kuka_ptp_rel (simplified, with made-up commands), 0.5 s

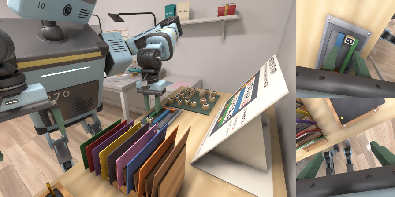R joints 134 43 -85 123 105 -96 82, 406 -159 161, -1 0 -100, 0 -100 0, 110. L joints -23 127 52 134 99 -70 3, 384 234 76, 1 0 -100, -94 -35 -1, 35. Torso joints 340. Base. Camera 785 -124 366, -70 59 -41, 67 74 -7

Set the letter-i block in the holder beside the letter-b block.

R: PTP_REL {A1 0.02, A2 0.19, A3 0.05, A4 0.08, A5 0.03, A6 0.00, A7 -0.09}
L: PTP_REL {A1 9.62, A2 -24.50, A3 -8.16, A4 -3.09, A5 -4.00, A6 -13.28, A7 28.42}
